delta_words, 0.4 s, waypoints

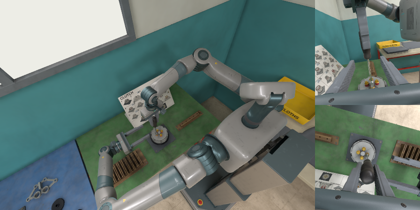R -80 796 467, 0 100 0, -76 0 -65, 33. L -147 834 424, 84 3 54, 54 0 -84, 70. Base. Camera 1065, -6 80 60, 100 8 0

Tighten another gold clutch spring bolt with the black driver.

R up 3 ccw 4 close 33 L right 0 B500500500
